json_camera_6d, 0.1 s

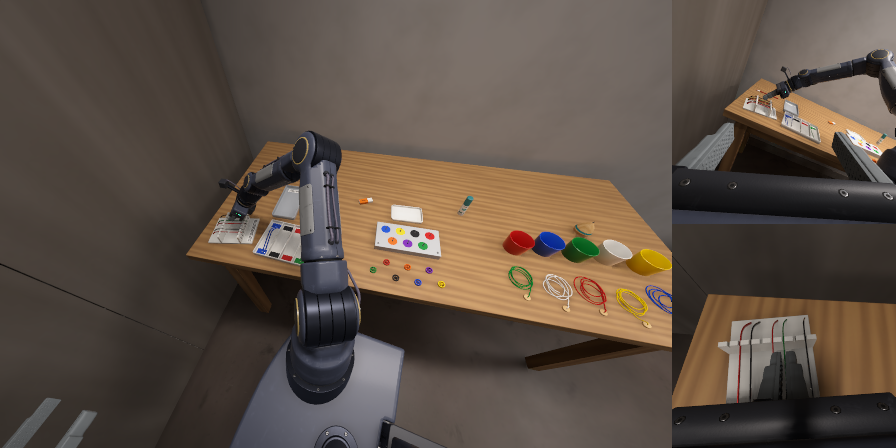R -404 -27 873, -65 46 60, 3 -78 63, 4. L -458 320 379, 17 -72 67, 93 -10 -35, 110. Camera 725, 0 -63 -78
{"right": {"position": [-0.404, -0.027, 0.873], "rotation": [-0.758, -0.425, -0.494, 0.028, -0.778, 0.627], "gripper": 0.004}, "left": {"position": [-0.458, 0.320, 0.379], "rotation": [-0.317, -0.689, -0.652, 0.932, -0.100, -0.348], "gripper": 0.110}}

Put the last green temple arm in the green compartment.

{"right": {"position": [-0.403, -0.025, 0.877], "rotation": [-0.758, -0.426, -0.494, 0.028, -0.778, 0.627], "gripper": 0.007}, "left": {"position": [-0.458, 0.320, 0.379], "rotation": [-0.316, -0.689, -0.653, 0.932, -0.099, -0.347], "gripper": 0.110}}
